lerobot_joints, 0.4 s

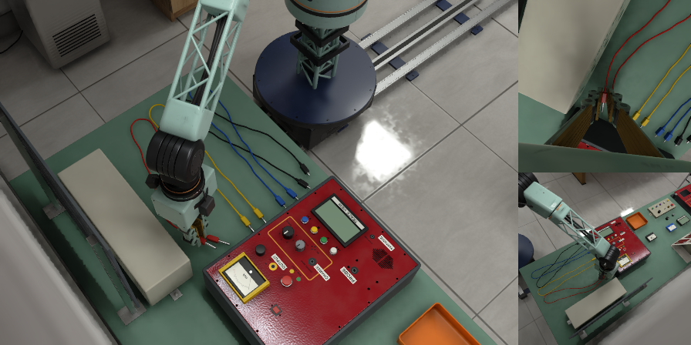R joints -30 64 57 3 58 -83, 919 530 60, -1 4 -100, -93 -37 -1, 12. Torso joints 156. Base. Camera 1180 1069 1356, -32 -39 -87, -78 63 1
{"j1.pos": -30.1, "j2.pos": 64.4, "j3.pos": 57.0, "j4.pos": 2.6, "j5.pos": 57.8, "j6.pos": -82.9, "grip.pos": 7, "t1.pos": 156.2, "forward.pos": 0.0, "left.pos": 0.0, "turn_left.pos": 0.0}

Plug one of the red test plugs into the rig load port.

{"j1.pos": -28.9, "j2.pos": 60.8, "j3.pos": 62.4, "j4.pos": 2.4, "j5.pos": 55.9, "j6.pos": -67.0, "grip.pos": 0, "t1.pos": 156.2, "forward.pos": -0.1, "left.pos": 0.0, "turn_left.pos": 0.0}
